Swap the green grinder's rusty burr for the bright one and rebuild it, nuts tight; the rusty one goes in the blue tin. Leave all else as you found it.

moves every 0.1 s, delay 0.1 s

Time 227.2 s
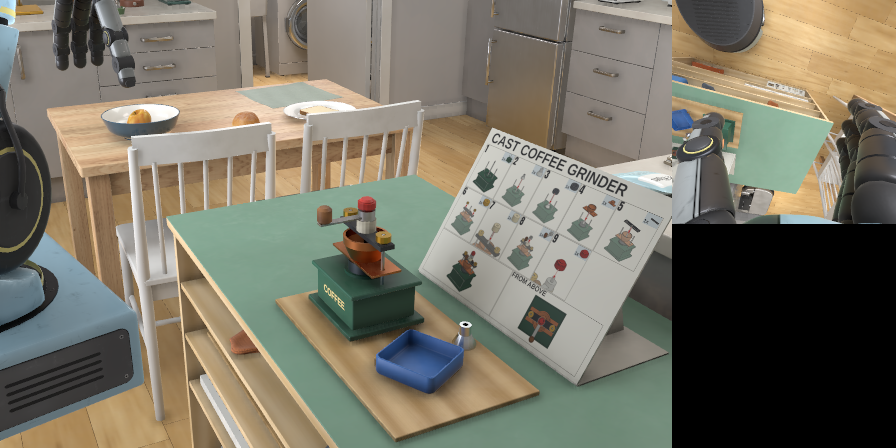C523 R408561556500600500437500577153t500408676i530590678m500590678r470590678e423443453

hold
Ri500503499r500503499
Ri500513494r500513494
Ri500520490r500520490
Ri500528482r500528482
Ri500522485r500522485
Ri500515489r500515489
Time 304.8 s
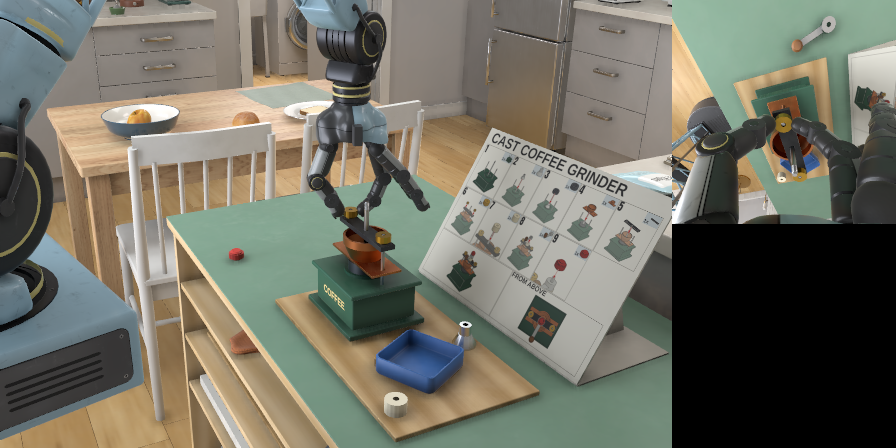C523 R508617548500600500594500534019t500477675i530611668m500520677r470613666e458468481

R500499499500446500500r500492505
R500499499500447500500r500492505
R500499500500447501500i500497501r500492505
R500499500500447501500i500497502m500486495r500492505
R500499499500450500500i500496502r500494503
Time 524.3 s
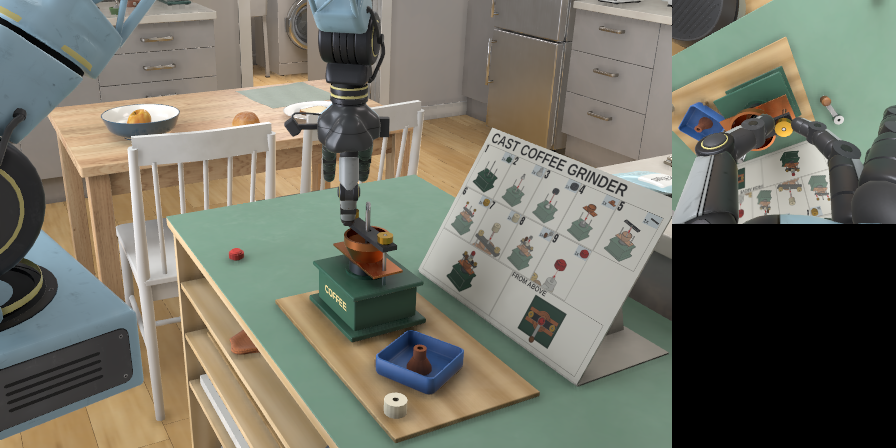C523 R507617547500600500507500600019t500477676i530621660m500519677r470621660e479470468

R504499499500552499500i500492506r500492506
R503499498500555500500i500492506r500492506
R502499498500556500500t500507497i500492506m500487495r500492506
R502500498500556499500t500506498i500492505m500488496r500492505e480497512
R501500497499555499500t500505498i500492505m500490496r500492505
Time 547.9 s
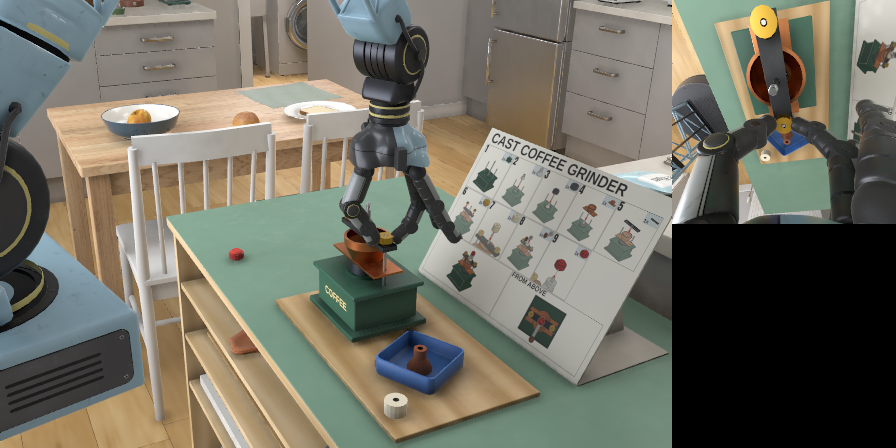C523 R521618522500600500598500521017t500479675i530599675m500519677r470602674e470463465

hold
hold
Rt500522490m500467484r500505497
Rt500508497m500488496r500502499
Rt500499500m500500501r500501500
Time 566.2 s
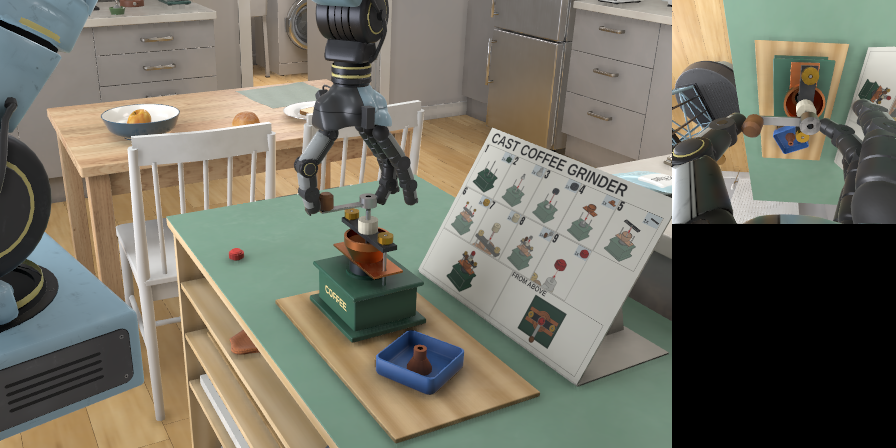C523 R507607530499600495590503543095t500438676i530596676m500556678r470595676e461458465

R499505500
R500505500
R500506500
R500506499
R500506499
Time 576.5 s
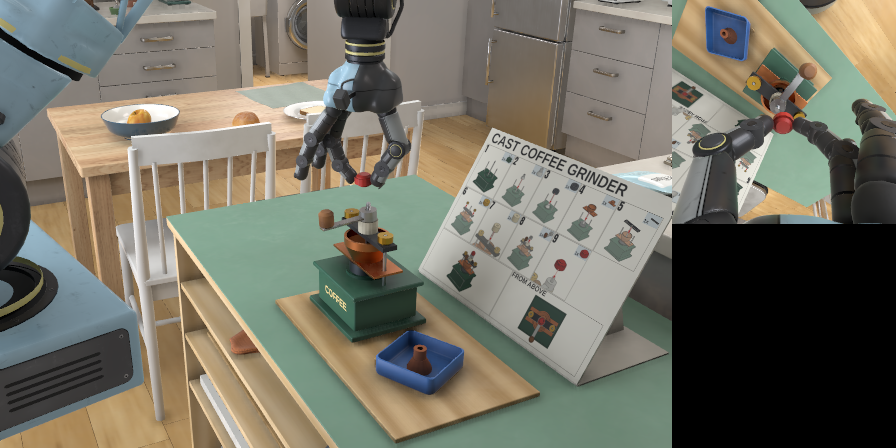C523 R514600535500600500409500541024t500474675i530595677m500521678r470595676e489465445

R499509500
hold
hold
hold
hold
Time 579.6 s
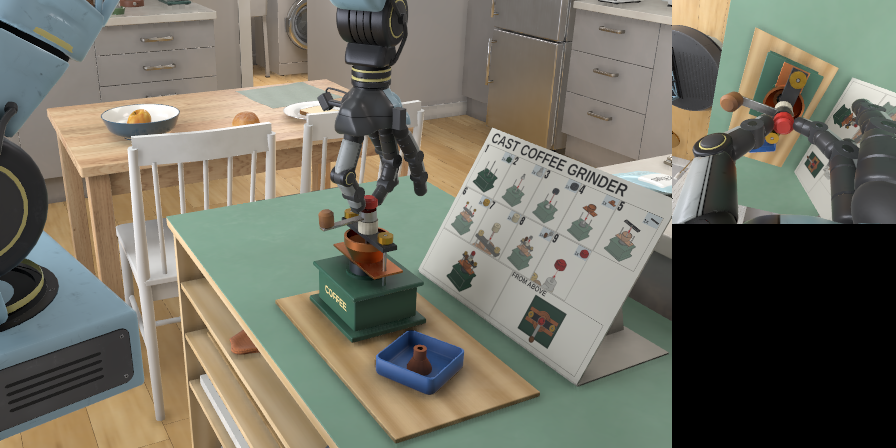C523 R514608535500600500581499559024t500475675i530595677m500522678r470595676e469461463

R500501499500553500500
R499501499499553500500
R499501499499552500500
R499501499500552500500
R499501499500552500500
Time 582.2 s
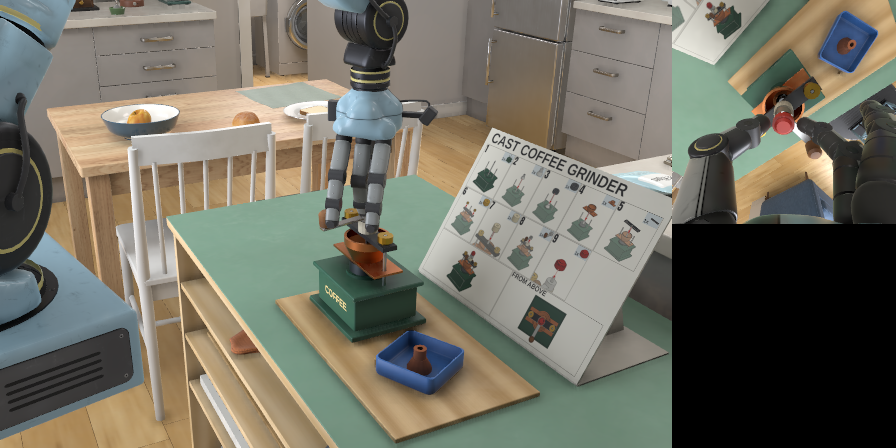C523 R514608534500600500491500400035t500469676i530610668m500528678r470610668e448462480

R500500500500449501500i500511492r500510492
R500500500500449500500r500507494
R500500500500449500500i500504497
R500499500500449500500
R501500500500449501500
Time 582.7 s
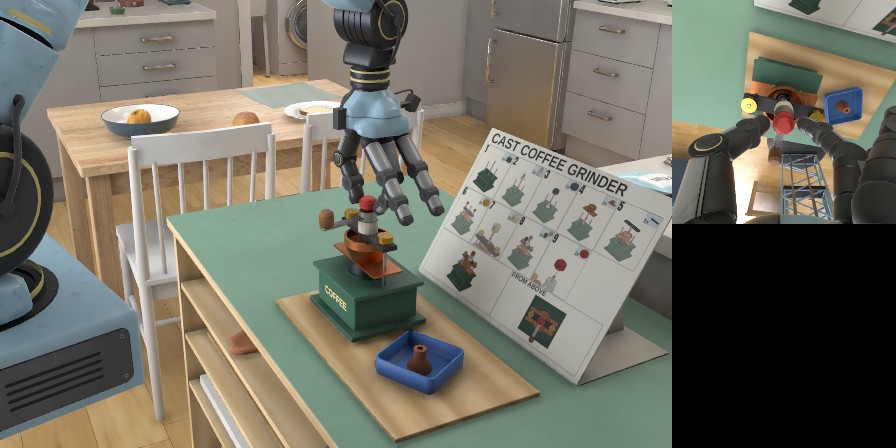C523 R514608534501600500573499432036t500469676i530624657m500528678r470624658e456461473

R500500499500449501500
R500500499500449501500e521499484
R499500500500449501500
R500500500500450501500
R500500500500450501500
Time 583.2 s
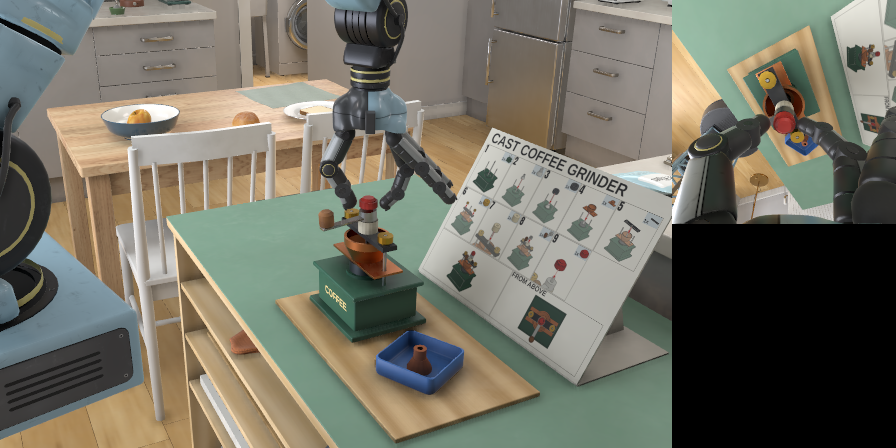C523 R514608534500600500599500516036t500469676i530625657m500528678r470624657e466461466

R500500500501449500500
R501500499501449500500
R500500499500449500500
R500500500500450501500
R500500501500449501500
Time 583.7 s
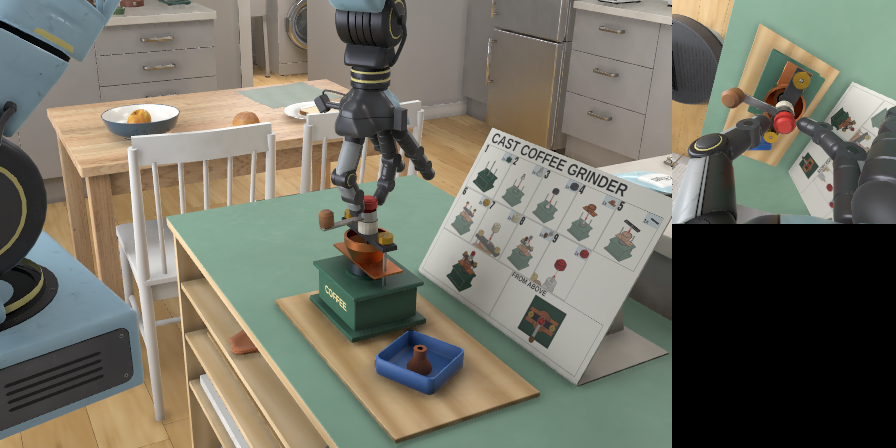C523 R514608534500600500548500587036t500469676i530625657m500528678r470624657e474462459

R501500500500449500500
R500500500500449500500
R499500499500450500500
R500500499500450500500
R500500500500449500500e522509484
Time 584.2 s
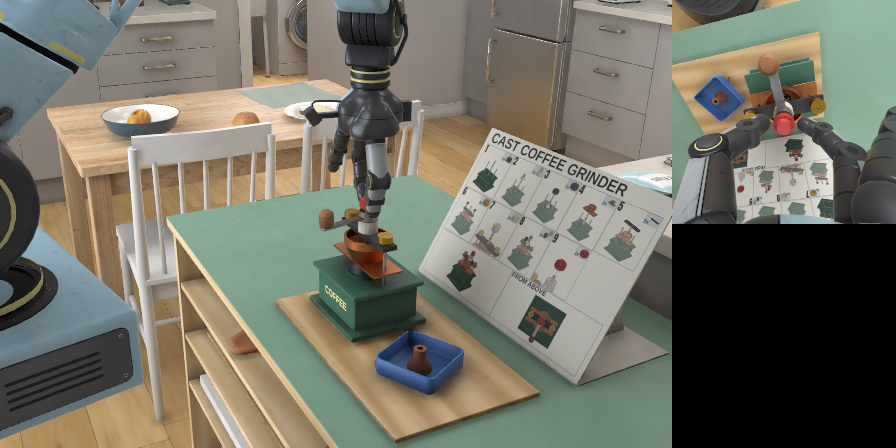C523 R514608534500600500462500592036t500469676i530625657m500528678r470624657e483464452

R500500500500449501500
R501500500500449501500
R501499500500449500500
R500500500500449500500
R500501500500450500500m500499500
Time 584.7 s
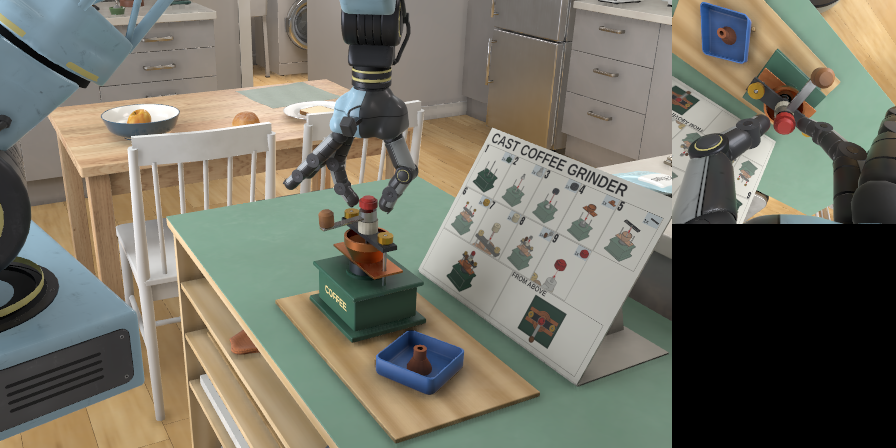C523 R514608534500600500404500526036t500469676i530625657m500528678r470624657e494469445

R500501500500450500500t500504500m500495500
R500500500500449500500
R500500500500458500500t500504500m500495500
R501500500500477500500t500504500m500497500
Rt500503499i500499500m500494498r500499501
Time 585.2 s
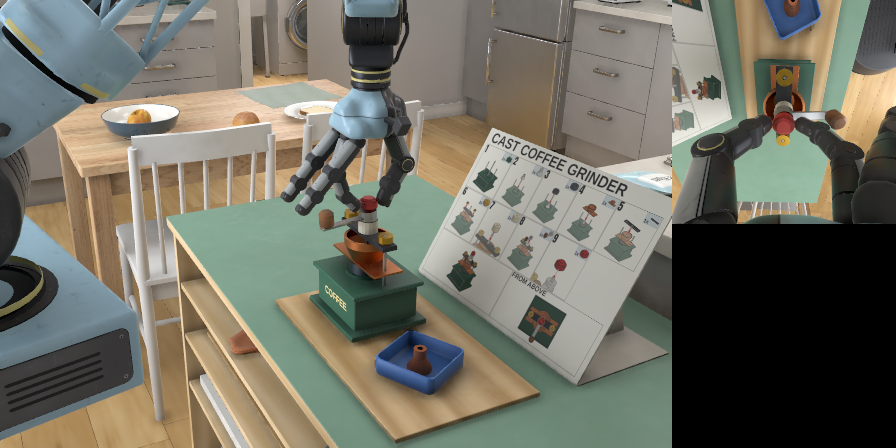C523 R515608534500600500415500448028t500473676i530625657m500524679r470624657e503475439

Rt500506498i500496504m500487496r500495504
Rt500510497i500492507m500482493r500493506
Ri500491507r500493506
Rt500511497i500491507m500482494r500492506
R500499500500502500500i500492506r500492506
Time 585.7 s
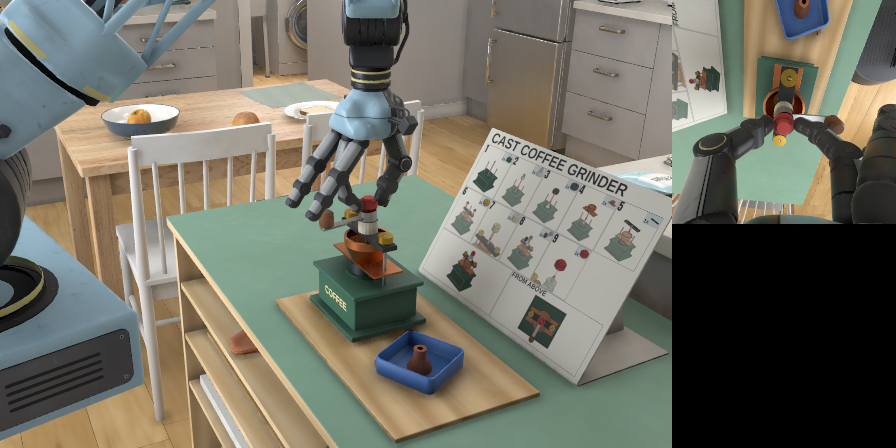C523 R515608534500600500416500446024t500475675i530616665m500522678r470618663e503475440

R500499500500518500500i500493505r500492506
R500499500500537500500i500496503r500492505
R500500500500549500500e483488510
R500500500500551500500
R500500500500551500500t500509497m500484494r500495503
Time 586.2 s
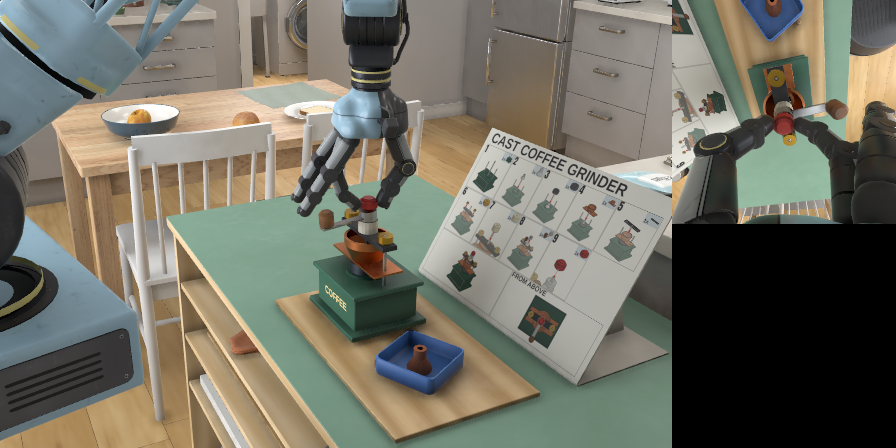C523 R515608534500600500400500495024t500475675i530609670m500522678r470606671e496471444

R500499500500551500500t500508497r500494503
R500499500500552500500m500485494
R500500500500552500500m500485495
R500500500500551499500t500509497m500484494r500496502
R501499500500551499500t500510497m500483494r500496502
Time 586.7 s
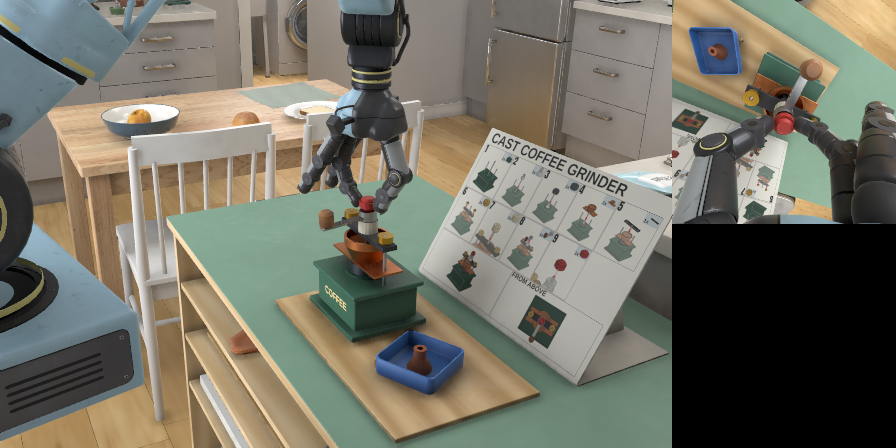C523 R514608534500600500435500576024t500475675i530608670m500522678r470599674e486465451

R501499499500551500500m500482494
R501500499500551500500
R501500499500551500500r500498500
R500500499499551500500
R500500499499551500500t500509497m500483494r500499500
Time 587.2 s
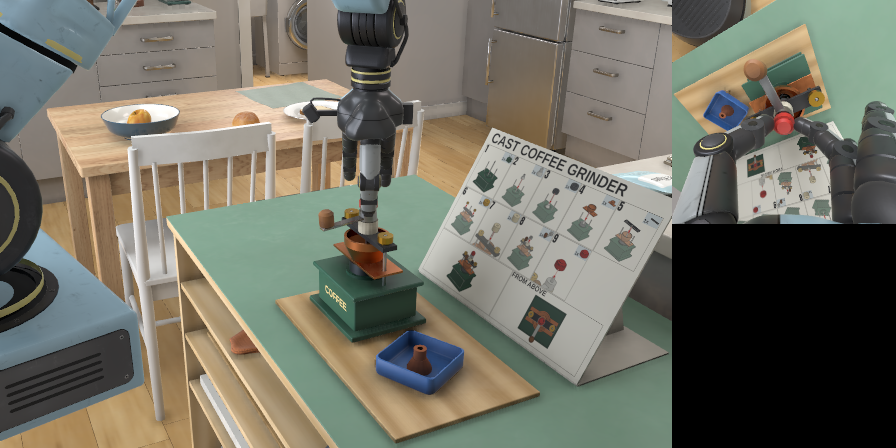C523 R514608534500600501520500598024t500475675i530608670m500522678r470595676e476462458

R501500499500551500500t500508497m500484494e485496512
R500499499500551499500
R501500499500551500500m500485494
R500500499499551500500m500484494
R500500498500551500500
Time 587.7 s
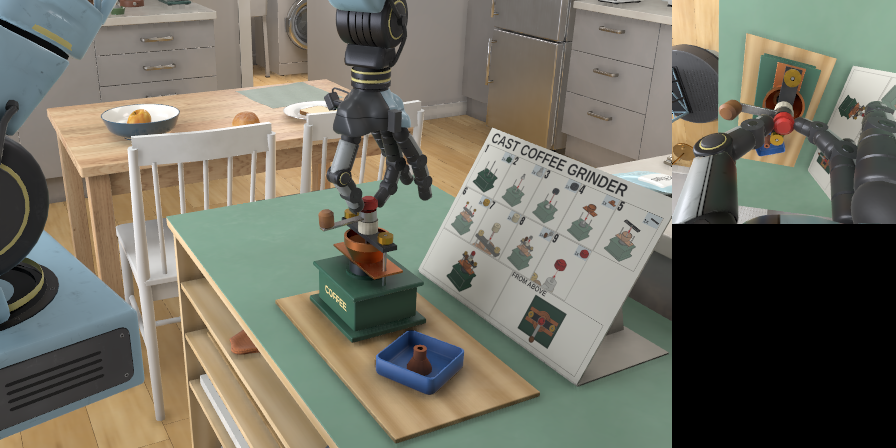C523 R515608534500600500589500545024t500475675i530608670m500522678r470594676e467461465

R500500498500551499500t500511497m500483494
R500499498500551499500
R500500499499551500500
R500500499499551500500t500511496
R500500499500551500500e485502511
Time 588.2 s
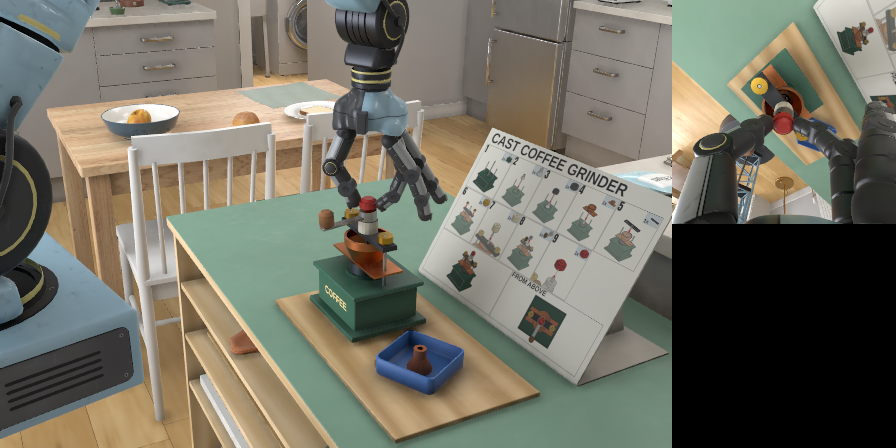C523 R515608534500600500591500458024t500475676i530608670m500521678r470594676e458461472

R499499499500551499500t500510497m500485495
R500499499500551499500
R500500499500551500500
R500500499500551500500
R500499499500551500500t500509497m500486495
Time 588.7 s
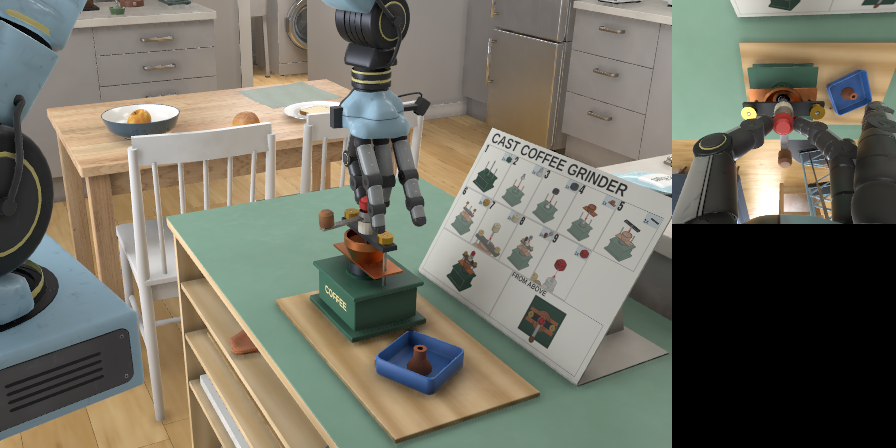C523 R515609534500600500523501403024t500474676i530608670m500521678r470594676e450462478

R500499500499551499500m500487495
R500500500499550499500t500508497m500489496
R500500500500536499500t500503499m500495499
R500499500500517500500t500499500m500499500
Rm500500499
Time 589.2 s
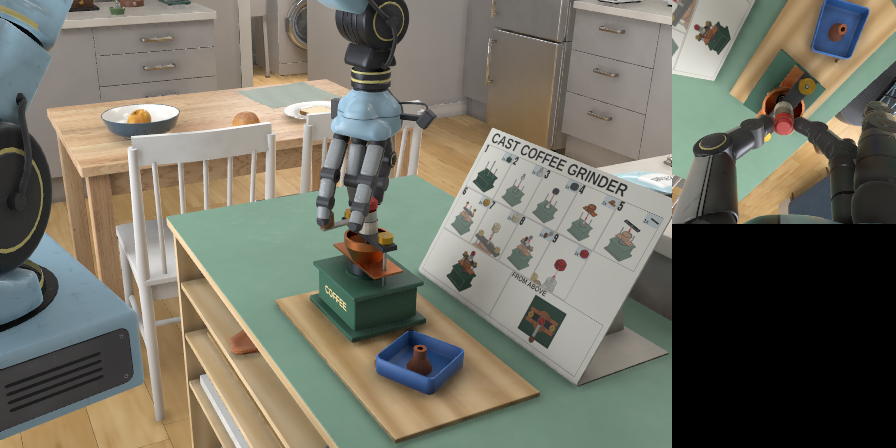C523 R514609534500600500448500415025t500474676i530608670m500522678r470594676e442465484

Rt500499500m500500499
Rt500499500m500500499
Rt500497500m500501500
Rt500494500i500503498m500505500r500506497
Rt500495500i500508494m500506500r500516492
R500500499500487500500t500498500i500507495m500504500r500517491
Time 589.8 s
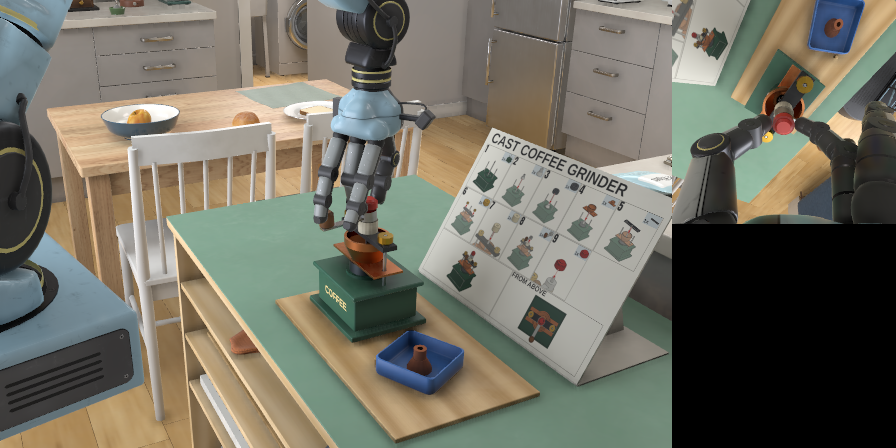C523 R515608534500600500448500415033t500470676i530609669m500526678r470597675e442465484

R500500499500468500500i500506496r500516490
R500500499500454500500t500501500i500505496r500515489
R500500500500449500500i500505496r500513490
R500500500500449501500i500505496
R500500500500449501500i500505496r500505496e522495483
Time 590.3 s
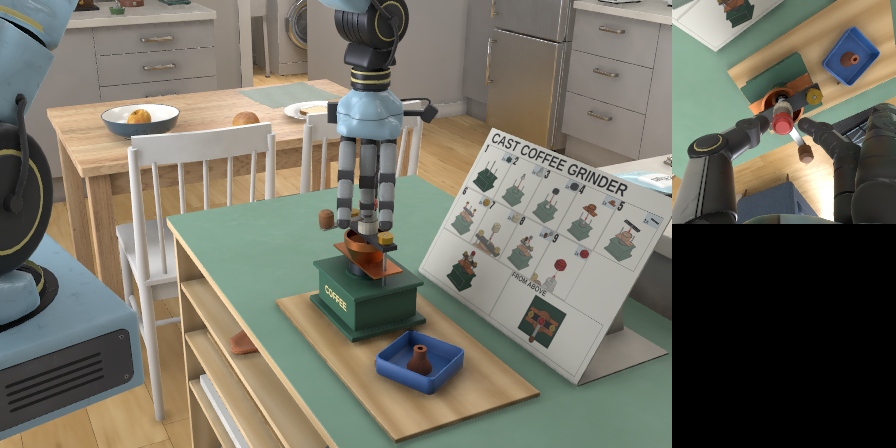C523 R514609534500600500510500400037t500469676i530616665m500529678r470621660e449462479

R501500500500449501500i500505496
R500499500501449500500i500505496
R500499500501449501500i500505495
R500499500500449501500i500504496
R501500499500449501500i500504496
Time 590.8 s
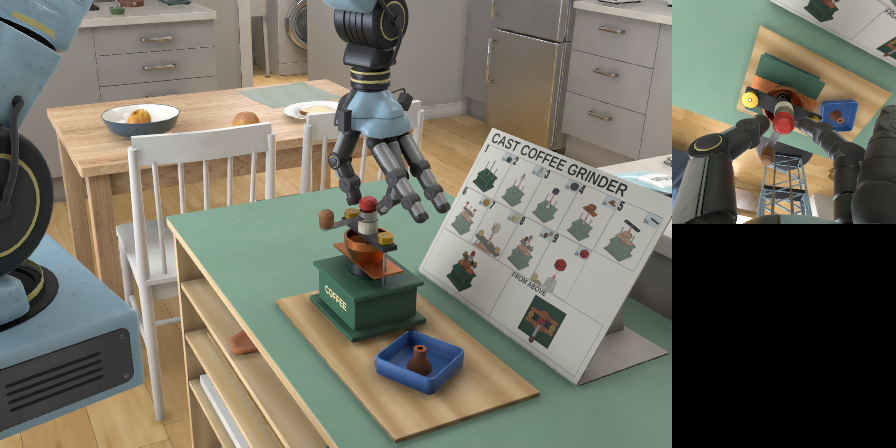C523 R514608534500600500584500446037t500469676i530621660m500529678r470625657e459461471

R500501500500450500500i500503497
R499500499500450500500
R499500500500449500500
R500500500500449501500i500503497
R501500500500449501500i500503497
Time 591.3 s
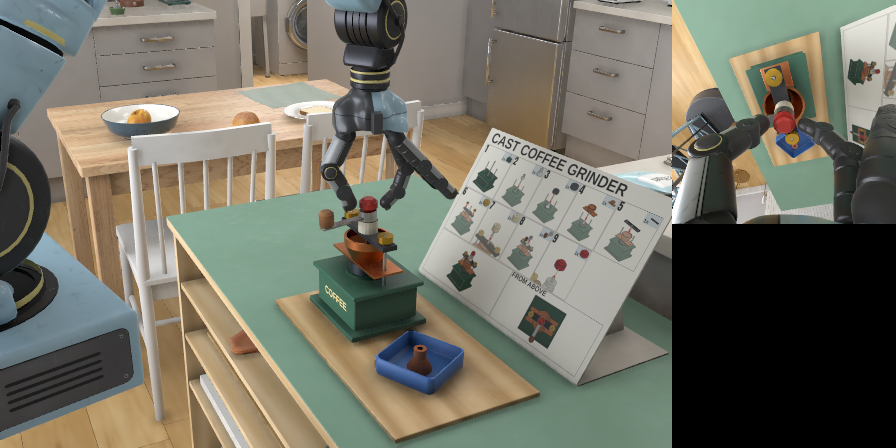C523 R514608534501600500594499533037t500469676i530619662m500529678r470625657e467461464

R501500500500449501500i500503497
R500500500500449500500i500507494
R500500500500450500500
R500500500500450501500i500507494
R500500499500449501500
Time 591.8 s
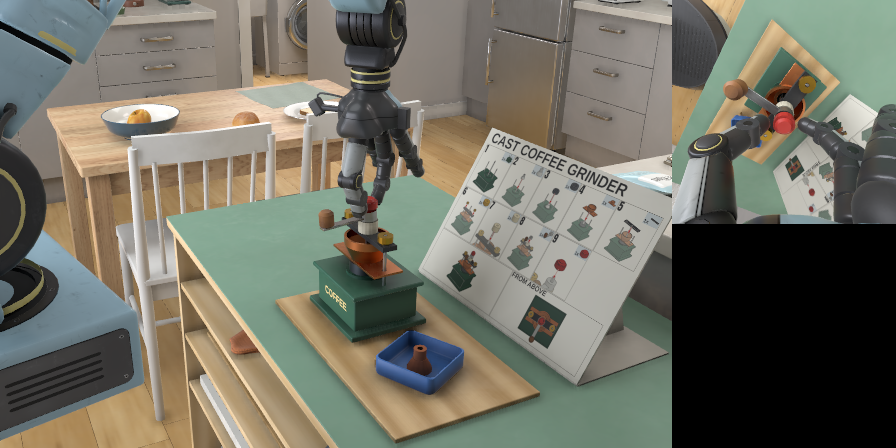C523 R514608534501600500533500595037t500469676i530623659m500529678r470625657e476462458

R500500499500449501500
R499500500500449500500e521507484
R500500501500449500500
R501500500500449500500
R500500500500450501500
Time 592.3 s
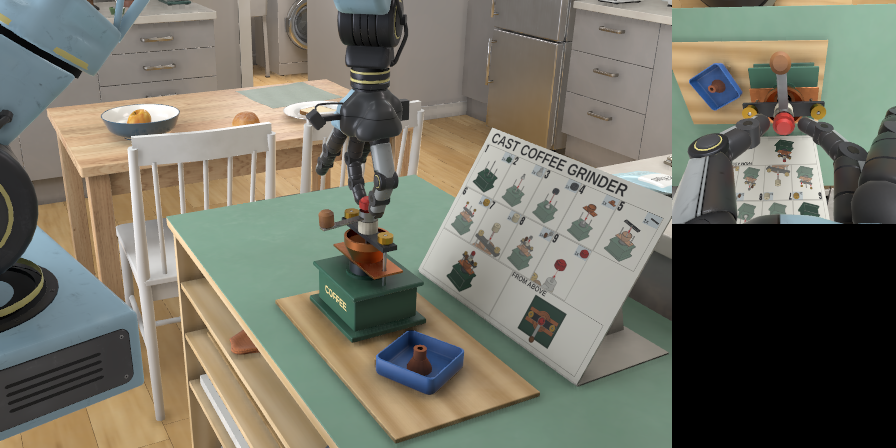C523 R515608534500600500445501584037t500469676i530625657m500529678r470625657e486466450

R500500500500450501500
R500500500500449500500
R500500499501449500500
R500500500501449500500m500499500
R501500500500449500500t500504500m500496500
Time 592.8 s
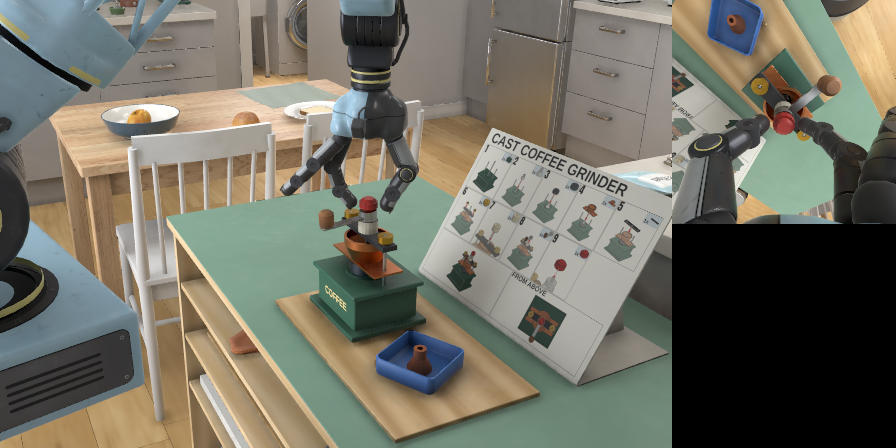C523 R514608534500600500400500509037t500469676i530625657m500529678r470625657e496471443

R500500500500449500500t500505500m500495500
R499500500500459500500t500505500m500495500
R500500500500477500500t500505500m500496500
Rt500503500i500499500m500495499r500499500
Rt500506498i500497503m500489496r500496503
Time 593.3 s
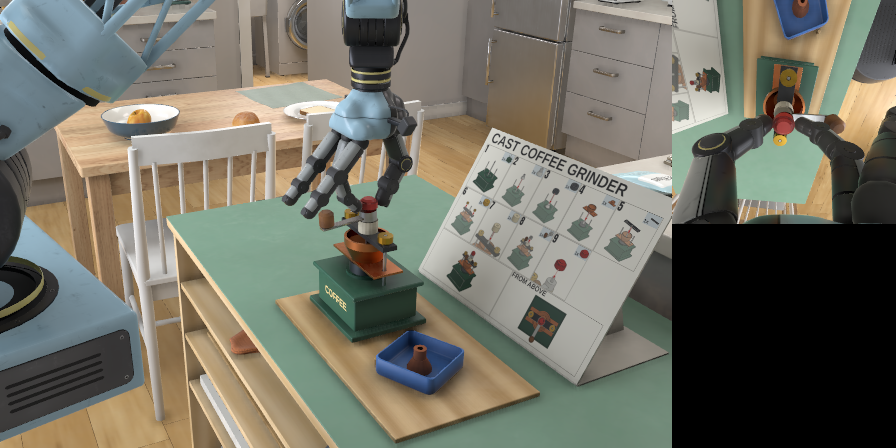C523 R515608534500600500416500446027t500474676i530625657m500524678r470625657e503475439

Rt500510496i500493506m500483493r500493506
Rt500511496i500492506m500483493r500492506
Rt500511496i500491507m500482494r500492506
Ri500492506r500492506
Ri500496503r500492505
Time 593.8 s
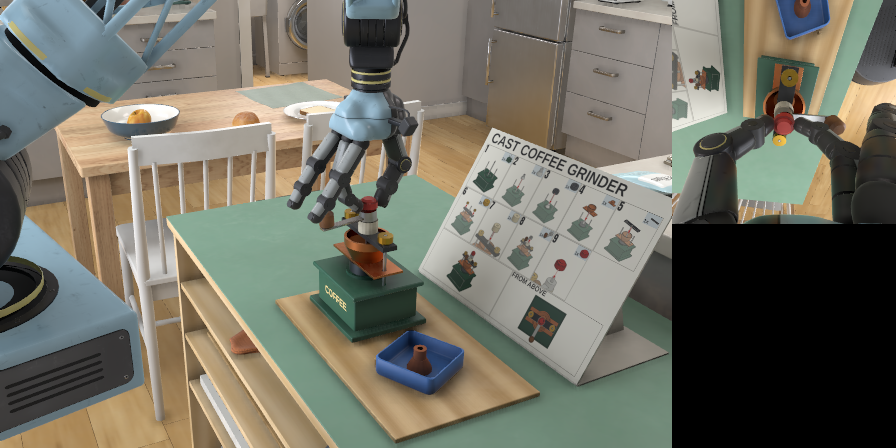C523 R515609534500600500416500446024t500475675i530611668m500522677r470615665e503475439

Rm500483494r500492505
Rr500492505
Ri500499500r500492505
Ri500499500r500492505
Rr500491504
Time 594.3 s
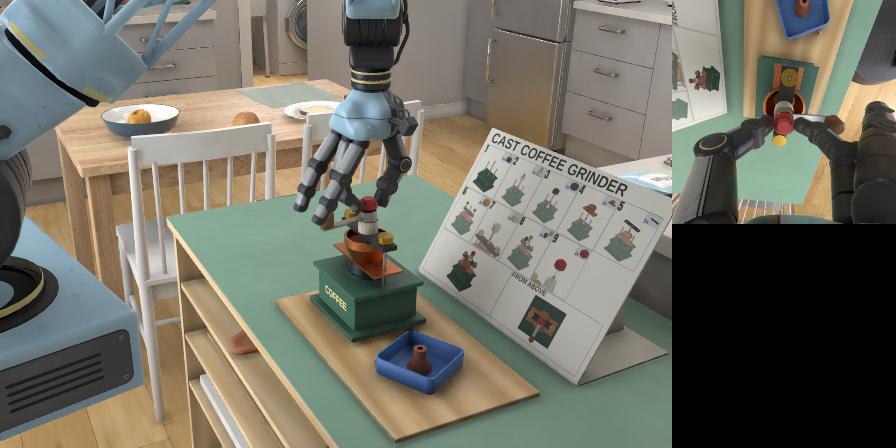C523 R515609534500600500416500446024t500475675i530607671m500522678r470603672e503475439

Ri500496502r500494503
R500499500500502500500i500494504r500495502
R500499500500518500500e496496503
R500499500500537500500i500495502
R500499500500549500500i500499500
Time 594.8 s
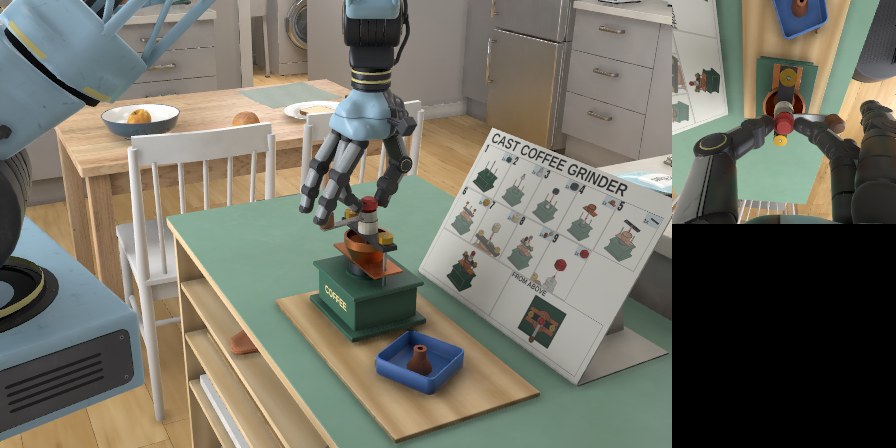C523 R515608534500600500408500460024t500475675i530602674m500522678r470595676e501474441

R500499501500551500500
R500499500500551500500i500497501
R500499500500552500500
R500499500500552500500
R500499500500551500500i500496501
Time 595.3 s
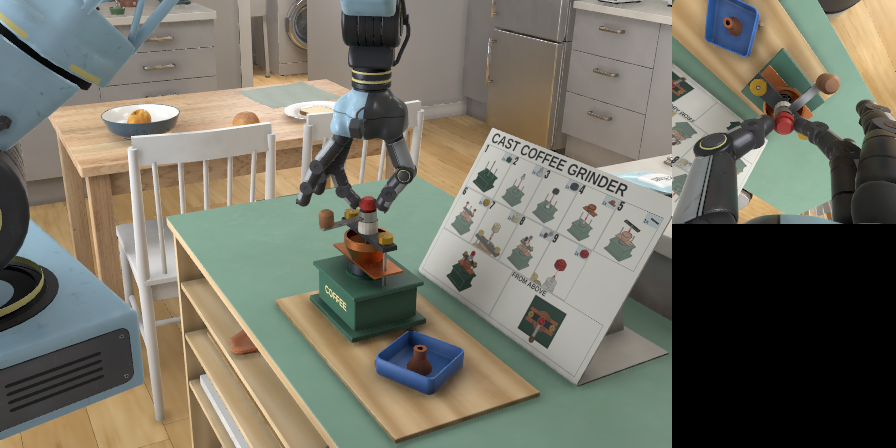C523 R514609534500600500412500548024t500475675i530598675m500522678r470595676e490467448

R500499500500551500500
R500499500499551500500
R500499500499551500500
R500499500500551499500e482494512
R500499500500551499500
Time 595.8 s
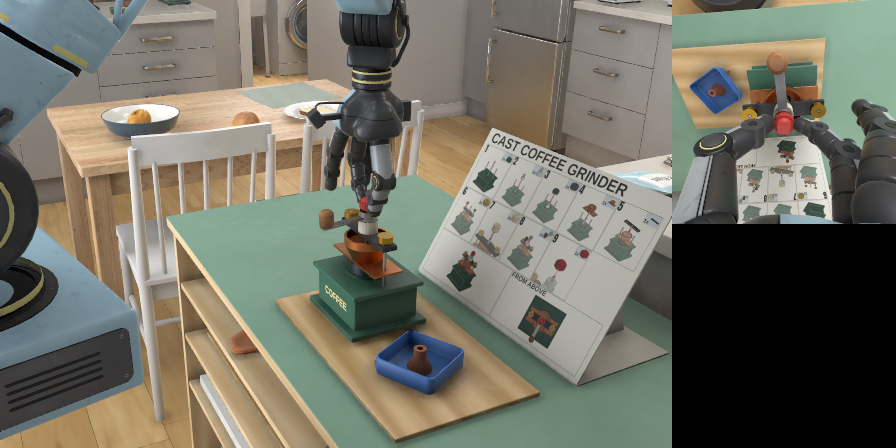C523 R514609534499600500483500599024t500475675i530594676m500522678r470595676e480463455

R500499499500551500500
R500499500500551500500
R500499499500551500500
R500499499499551500500
R500499500499551500500
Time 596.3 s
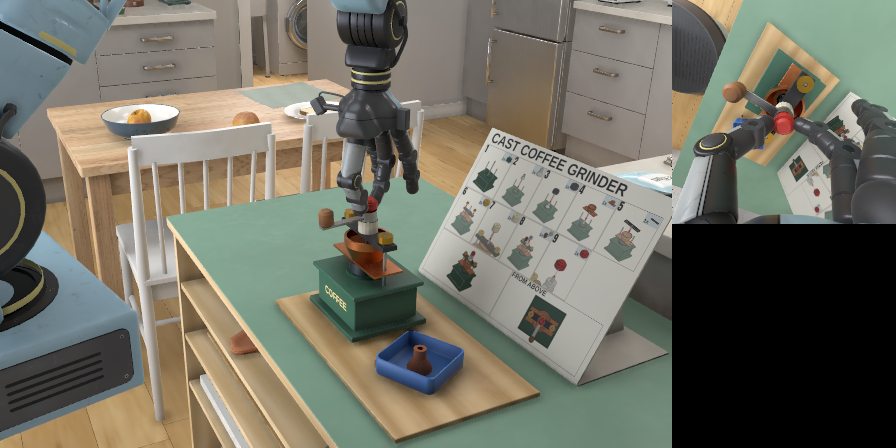C523 R514609534500600500567500574024t500475675i530594676m500522678r470595676e471461462

R500499499500551499500
R500499499500551499500
R500499499500551500500
R500500499500551500500
R500499499500551500500
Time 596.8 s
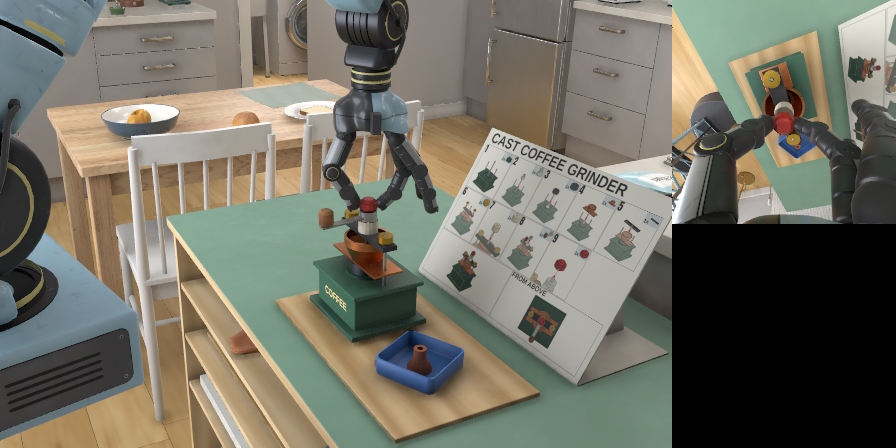C523 R515609534500600500600500493024t500475675i530594676m500522678r470595676e462461469

R500499499500551500500
R500499500499551500500
R500499499499551499500e484502513
R500499499500551499500
R500499499500551499500
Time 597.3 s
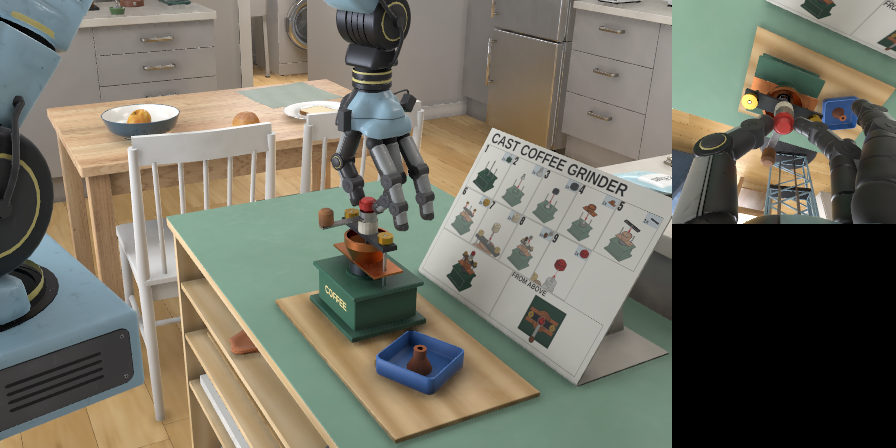C523 R515609534500600500556500417024t500475675i530594676m500522678r470595676e454461475

R500499500500551500500
R500499500500551500500
R500499500500551499500
R500499500500550499500t500510497m500485495
R500499500500536500500t500505499m500493498
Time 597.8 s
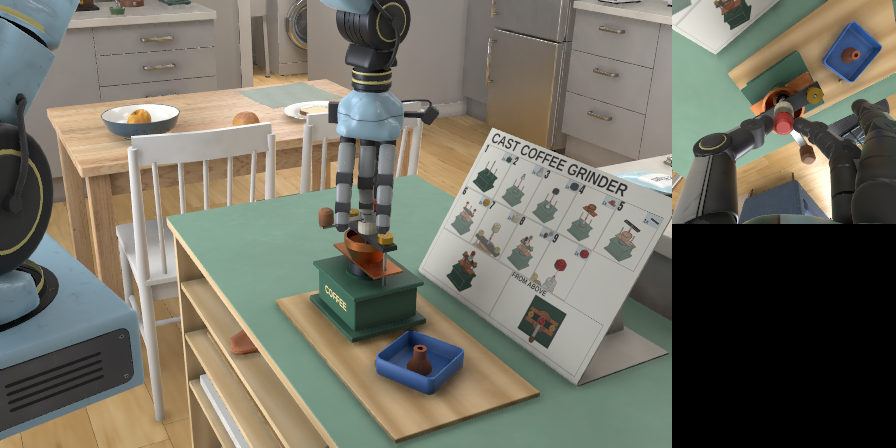C523 R514609534500600500469500405024t500475675i530594676m500522678r470595676e444464483

R500499500500517500500t500499500m500499500
Rm500501500
Rt500499500
Rt500499500m500500499
Rt500498500i500504498m500502500r500504498
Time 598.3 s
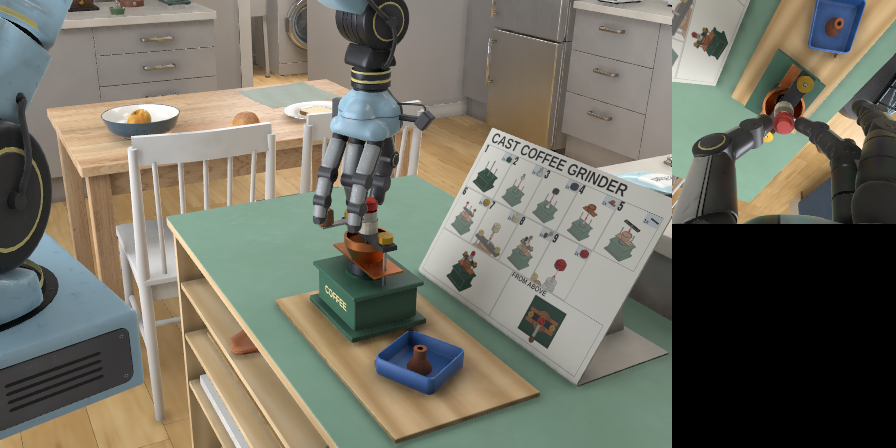C523 R514609534500600500448500415028t500473676i530594676m500524678r470595676e443464484

Rt500496500m500504500
Rm500504500
R500500499500487500500t500498500i500510495r500510495
R500500499500468500500i500517490r500518490
R501500500500453500500i500516490r500520488
R501500500500449500500i500517489r500515489
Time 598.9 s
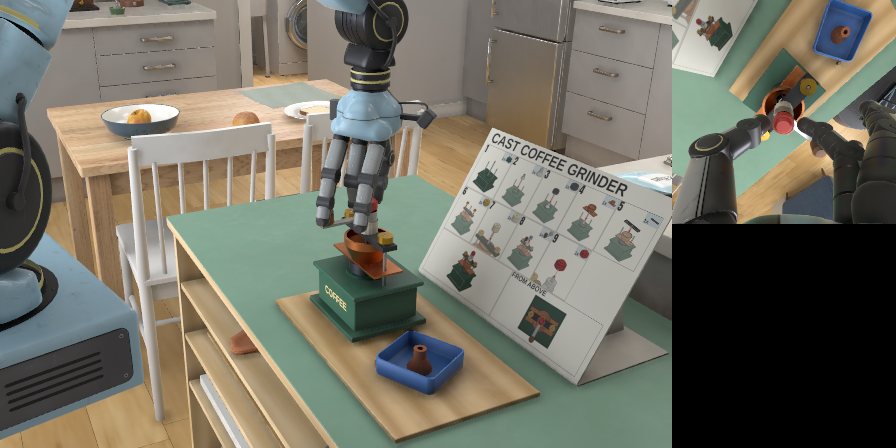C523 R514609534500600500474500404035t500470676i530608669m500528678r470611668e446463481

R500500500500448501500i500512492r500508493
R499500500500448501500i500509493r500505496
R500499500500448500500r500509492
R500500500500449500500i500502498
R500500500500449501500r500505496
